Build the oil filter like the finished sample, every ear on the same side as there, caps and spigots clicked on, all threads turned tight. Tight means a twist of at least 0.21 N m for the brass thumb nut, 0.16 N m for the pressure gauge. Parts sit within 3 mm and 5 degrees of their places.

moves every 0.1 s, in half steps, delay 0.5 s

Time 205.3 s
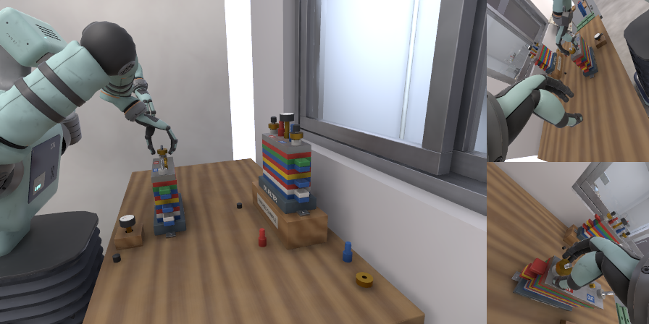C517 R436553458500600500597500523038t513514604i520565606m506565605e442489383 L407537519500600500429500570034t513484604i520438605m505437605e322509541

R501498499501438501500t500505500i500494500m500495500
R500496500501464501500t500505500i500494500m500494500
R500496500500480500500t500505500i500493500m500494500
R499498499500490500500t500504500i500493500m500494500
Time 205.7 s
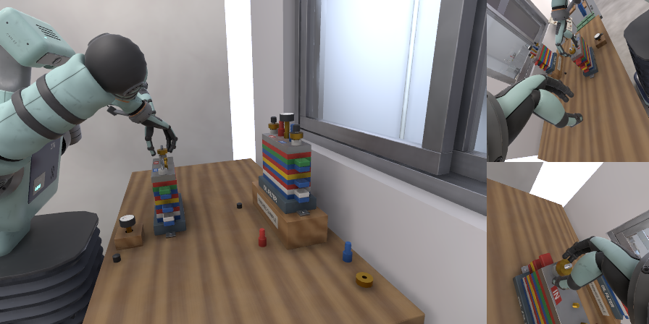C517 R436553457501600499555500584038t513514604i520565606m506565605e451500367 L407537519500600500429500570034t513484604i520438605m505437605e321509541

R499498496t500499500i500495500m500494500
Rt500505499i499496499m500498499
Rt501513497i499493497m499495497
Rt501519495i498490497m499491496
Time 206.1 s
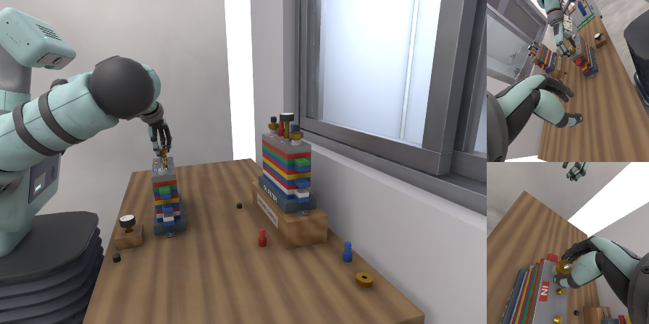C517 R436552458500600500515500599027t513519604i520558606m506559606e453505363 L407537520500600500429500570034t513484604i520438605m505437605e321509541

hold
Rt502518495i498489497m500490497e508522500
Rm500490496e513536504
R500498497500506500500
R500498497500518500500
